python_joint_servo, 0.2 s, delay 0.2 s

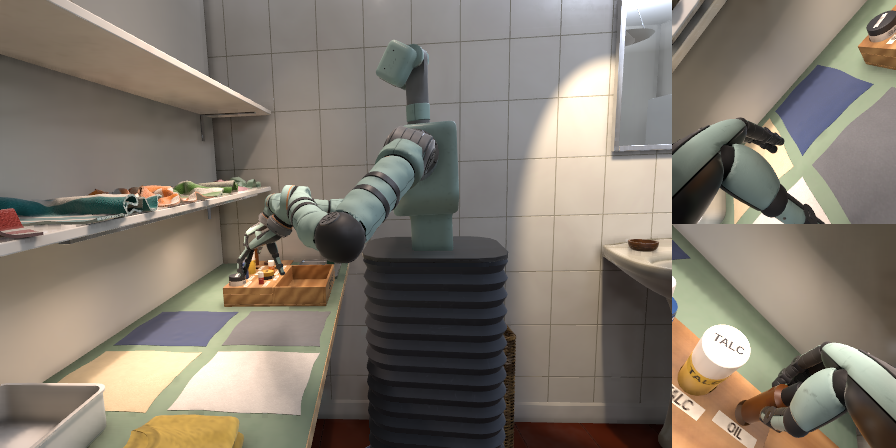R joints 43 31 -22 69 52 -76 40, 623 -263 134, -1 0 -100, 100 4 -1, 20, tips 13 22 104, 18 54 105, 3 55 106. L joints 25 57 -36 133 61 -106 99, 398 231 183, 0 0 -100, -100 -10 0, 81, tips 13 10 103, 18 -89 104, 3 -90 105. Torso joints 343. Base. Camera 14 1196 438, 19 -97 -14, -98 -19 -4
right.servo_j([0.751, 0.539, -0.378, 1.210, 0.900, -1.320, 0.699])
right.gripper.move(0.020)
right.move_thumb(0.013, 0.022, 0.104)
right.move_index(0.018, 0.054, 0.105)
right.move_middle(0.003, 0.055, 0.106)
left.servo_j([0.439, 1.000, -0.622, 2.320, 1.067, -1.850, 1.734])
left.gripper.move(0.081)
left.move_thumb(0.013, 0.010, 0.103)
left.move_index(0.018, -0.089, 0.104)
left.move_middle(0.003, -0.090, 0.105)
torso.move(0.343)
base.move(0.000, 0.000, 0.000)

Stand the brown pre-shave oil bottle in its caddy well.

right.servo_j([0.747, 0.533, -0.383, 1.194, 0.889, -1.297, 0.688])
right.gripper.move(0.006)
right.move_thumb(0.014, 0.036, 0.100)
right.move_index(0.017, 0.047, 0.103)
right.move_middle(0.004, 0.048, 0.103)
